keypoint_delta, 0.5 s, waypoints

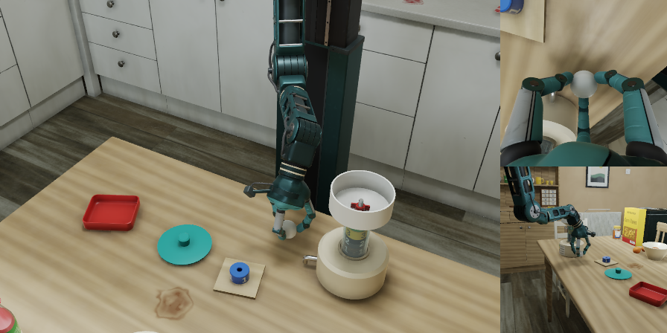R 78 947 938, 0 100 0, 48 0 88, 39, tips 0 -27 152, 24 14 152, -24 14 152. Camera 1009, -1 63 78, 100 1 0

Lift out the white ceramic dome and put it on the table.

R494545505507500513494500486t500507498i491496497m510494496
